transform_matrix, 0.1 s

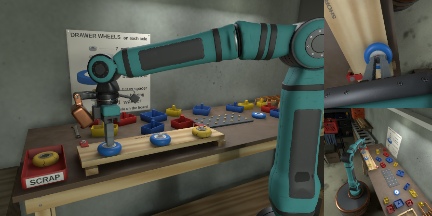R 436 415 80, 0 0 -100, -98 18 0, 12. Base. Camera -185 670 345, 78 -58 -24, -59 -80 1
matrix: -0.179 -0.984 -0.001 0.436 -0.984 0.179 -0.003 0.415 0.003 0.000 -1.000 0.080; gripper: 0.012
base: 0.000 0.000 0.000

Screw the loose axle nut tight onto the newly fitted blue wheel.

matrix: -0.708 -0.707 -0.004 0.436 -0.707 0.708 -0.003 0.416 0.005 0.001 -1.000 0.080; gripper: 0.000
